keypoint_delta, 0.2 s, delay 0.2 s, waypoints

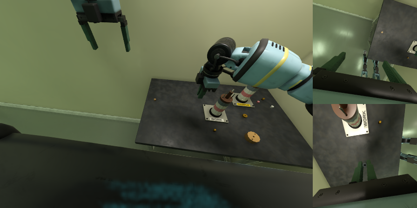R 214 372 352, -1 100 0, -6 0 -100, 12. L -159 160 383, 0 100 0, 99 0 -13, 110. Base. Camera 555, 0 79 62, 100 0 0

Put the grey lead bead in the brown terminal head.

R590453513500500488501500511 L500500500 B500500500
